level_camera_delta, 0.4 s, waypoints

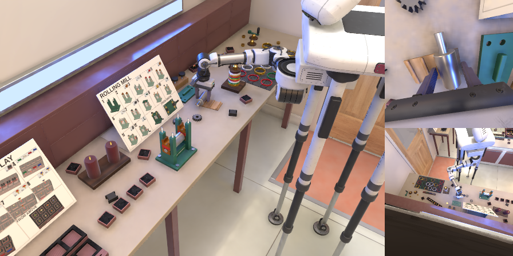R 56 1078 1472, 0 100 0, -91 0 42, 55. Base. Camera 1110, 0 66 75, 100 0 0

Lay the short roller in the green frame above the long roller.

R500499500501500500460 B500500500
